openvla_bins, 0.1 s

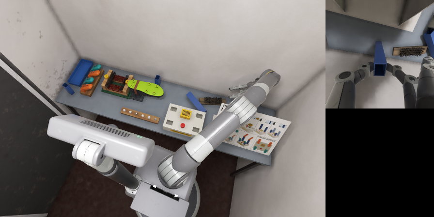R 575 -86 1343, -2 27 96, -99 -15 2, 25, tips 0 -26 175, 30 117 164, 0 23 177, -30 116 164. Base. Camera 1368, -1 -44 -90

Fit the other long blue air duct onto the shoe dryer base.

123 123 118 128 130 133 17 128 128 128 128 127 129 128 128 128 128 126 130 128 128 128
